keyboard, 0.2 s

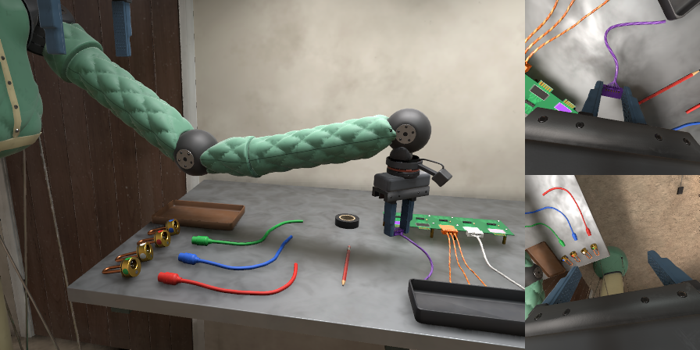R -224 -23 552, 0 100 0, -34 0 -94, 110. L 288 330 785, 0 100 1, -91 0 -41, 32. Camera 401, 0 26 96, 100 -1 0

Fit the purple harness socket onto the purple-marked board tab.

L> d8 f2 w10 e12 x32
